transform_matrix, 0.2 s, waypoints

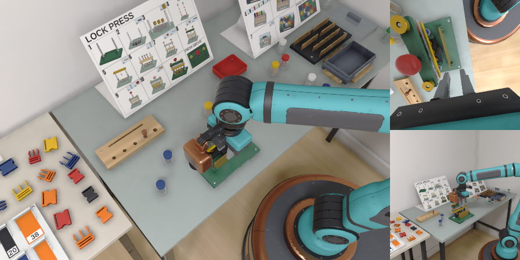R 441 103 159, 0 0 -100, -93 36 0, 24. Camera 304 525 949, 26 -47 -84, -88 -48 0
matrix: -0.356 -0.934 0.004 0.441 -0.934 0.356 -0.003 0.103 0.001 -0.005 -1.000 0.159; gripper: 0.024

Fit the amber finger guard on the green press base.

matrix: -0.357 -0.934 -0.001 0.411 -0.934 0.357 -0.001 0.113 0.001 0.001 -1.000 0.213; gripper: 0.050
